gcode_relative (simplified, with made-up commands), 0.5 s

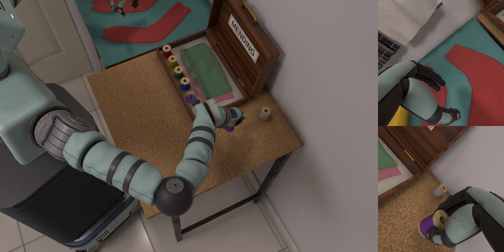R 485 -432 102, 0 0 -100, 96 -29 0, 25, tips 12 21 104, 18 58 105, 3 57 105. L 569 163 122, 1 0 -100, -100 0 -1, 44, tips 13 -11 104, 17 -68 105, 3 -68 105. Base. Camera 8 -716 1189, 31 31 -90, 70 -71 0

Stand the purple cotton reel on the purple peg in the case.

T1 G91 G1 X7.6 Y119.5 Z-1.7 A-0.3 B0.1 C5.3 S9.6
T2 G91 G1 X0.0 Y0.3 Z-0.1
